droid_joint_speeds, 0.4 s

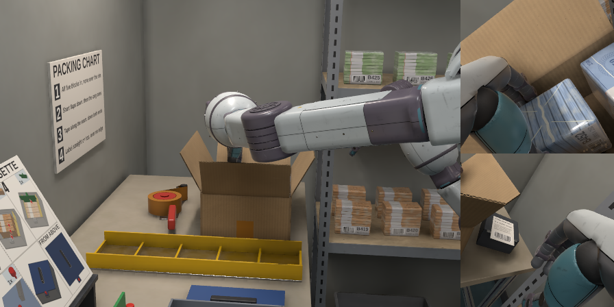R joints 6 21 41 139 21 -93 9, 438 -551 206, 20 -13 -97, 85 -47 24, 40, tips 21 28 153, 30 88 155, 6 88 154. L joints 88 -8 -84 50 87 -51 -22, 755 -358 128, 0 0 -100, -26 97 0, 74, tips 21 -11 153, 30 -105 155, 6 -105 154. Torso joints 541. Base. Camera 107 1297 660, 36 -90 -25, -93 -37 1

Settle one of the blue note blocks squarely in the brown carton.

[0.00, 0.00, 0.00, 0.01, 0.00, 0.00, 0.00, 0.66, 0.000, 0.000, 0.000, 0.000, 0.000, 0.000, 0.000, 0.000, 0.000, 0.03, 0.02, 0.01, 0.06, -0.01, -0.02, 0.04, 0.52, 0.004, -0.040, -0.006, 0.000, 0.027, -0.003, 0.000, 0.016, -0.002, 0.000, 0.000, 0.000, 0.000]
